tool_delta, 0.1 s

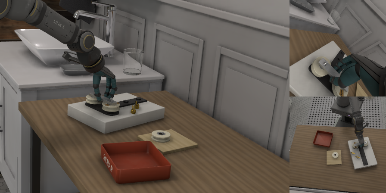R -93 461 1428, 0 100 0, 72 0 69, 16, tips 13 24 104, 20 53 105, 5 54 105. Base. Camera 1390, 2 30 95, 100 -8 0

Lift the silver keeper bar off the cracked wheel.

R500501489500500500485t502515496i499492498m499493497 B500500500
